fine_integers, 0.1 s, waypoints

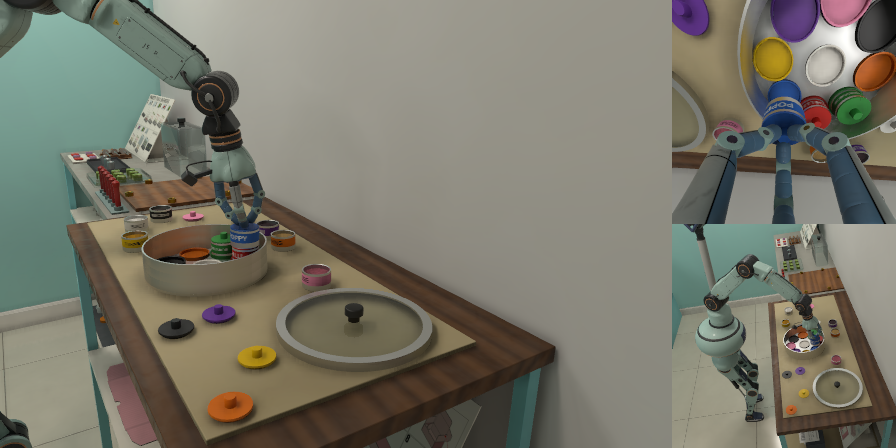R 547 -267 134, 18 1 -98, 40 91 8, 10, tips 0 -12 146, 10 7 146, -13 6 146. Base. Camera 162 -1221 444, 51 80 -30, 85 -53 1
54711,-26742,13350,6218,29052,736,987,0,-1206,14581,1026,724,14602,-1262,646,14603,0,0,0

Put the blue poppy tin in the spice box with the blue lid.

54708,-26720,9746,6221,29039,731,0,0,93,13881,-475,-375,13603,337,-154,13703,-18,-6,0
